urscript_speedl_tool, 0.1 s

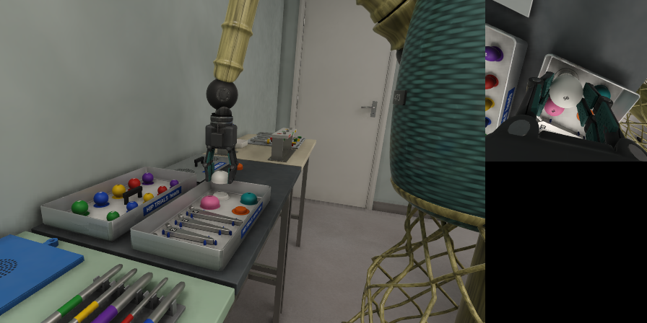R -55 247 784, 0 100 0, 98 0 -21, 54. Base. Camera 320, 1 25 97, 100 -4 0

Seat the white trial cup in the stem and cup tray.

speedl(in_tool([0.001, 0.000, 0.094, 0.00, 0.00, 0.00]), a=5)
rq_move(139)
set_base([0.000, 0.000, 0.00])
